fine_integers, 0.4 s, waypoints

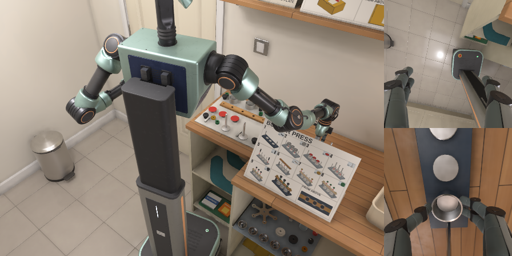R 438 -592 51, -1 0 -100, 97 -23 -1, 51, tips 0 -37 145, 12 30 146, -12 31 146. L 214 282 127, 0 0 -100, 0 -100 0, 126, tips 0 75 145, 12 -74 147, -12 -74 147. Base. Camera -858 -541 1203, 67 33 -66, 42 -90 -3
43821,-59246,5139,-24645,-19401,104,5054,0,-3739,14509,1152,2955,14637,-1152,3096,14612,21445,28209,12691,-31413,16,-31,12610,0,7513,14545,1151,-7409,14653,-1151,-7409,14653,0,0,0

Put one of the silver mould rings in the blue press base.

43774,-59297,5247,-24648,-19391,105,6042,0,-4297,14529,1151,3541,14673,-1152,3682,14644,21442,28192,12699,-31418,14,-22,12610,0,7516,14543,1152,-7410,14652,-1151,-7410,14652,-10,10,1
